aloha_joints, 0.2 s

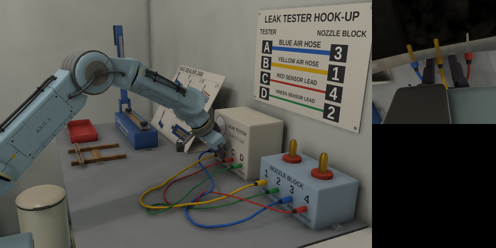R joints -19 44 -2 75 -23 38 17, 742 186 48, 52 0 -86, 0 -100 -1, 26. Torso joints 353. Base. Camera 251 -716 432, 38 89 -27, 92 -39 0
[-0.332, 0.760, -0.043, 1.303, -0.400, 0.659, 0.303, 0.36, 0.353, 0.000, 0.000, 0.000]

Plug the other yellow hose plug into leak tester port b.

[-0.341, 0.734, -0.046, 1.315, -0.404, 0.676, 0.302, 0.36, 0.353, 0.000, 0.000, 0.000]
